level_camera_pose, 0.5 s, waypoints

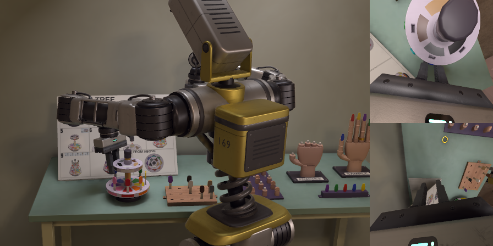R 58 542 1810, 0 100 0, 41 0 -91, 24. L -227 691 1589, 14 98 -11, -63 0 -78, 16. Base. Camera 774, 1 31 95, 100 -3 0
R514635702500600500541500409024 L443673647514598489437500422016 B500500500

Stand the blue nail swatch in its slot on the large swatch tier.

R514636703 L443673647514598489437500422031
